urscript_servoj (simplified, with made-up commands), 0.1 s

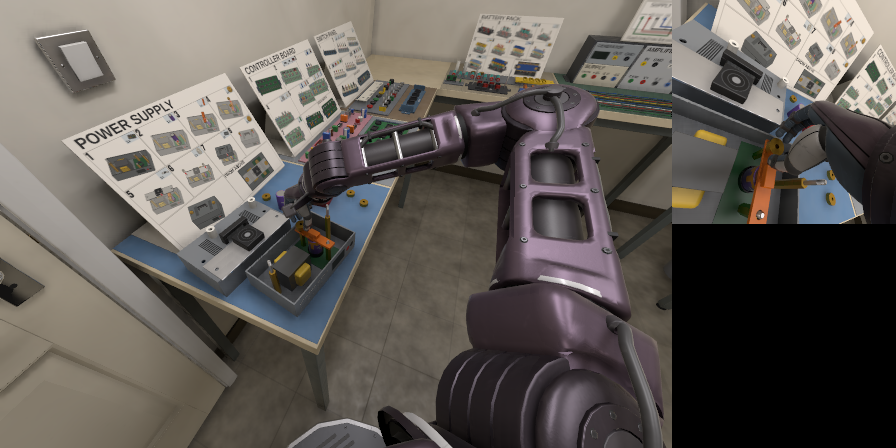R joints 115 56 -122 121 62 -55 67, 492 -178 91, -1 0 -100, 99 14 -1, 25, tips 12 21 105, 20 58 105, 5 58 105, -8 34 55, -18 32 49. Torso joints 600. Base. Head -31 46. Camera 120 -45 483, 60 -36 -72, -51 -86 0
servoj([2.0114, 0.9831, -2.1270, 2.1133, 1.0844, -0.9653, 1.1768])
rq_move(177)
set_thumb([0.012, 0.021, 0.105])
set_index([0.020, 0.058, 0.105])
set_middle([0.005, 0.058, 0.105])
set_ring([-0.008, 0.034, 0.055])
set_little([-0.018, 0.032, 0.049])
set_torso([0.600])
set_base([0.000, 0.000, 0.0000])
set_head([-0.5374, 0.7979])

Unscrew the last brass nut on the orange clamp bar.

servoj([2.0024, 0.8063, -2.1218, 2.1224, 1.0511, -1.3330, 1.8265])
set_little([-0.017, 0.032, 0.049])
set_torso([0.601])
set_base([0.000, 0.000, -0.0002])
